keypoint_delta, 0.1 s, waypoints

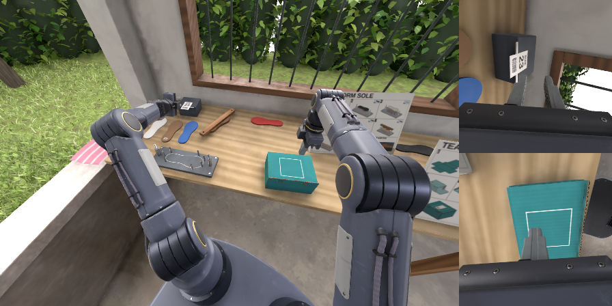R 294 486 445, 0 100 0, -14 0 -99, 0. L -285 487 823, 16 37 91, 7 -93 37, 28. Base. Head 31 48. Camera 637, 0 74 67, 100 0 0

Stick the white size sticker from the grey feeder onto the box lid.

R499500501501501504500501495 L500510500
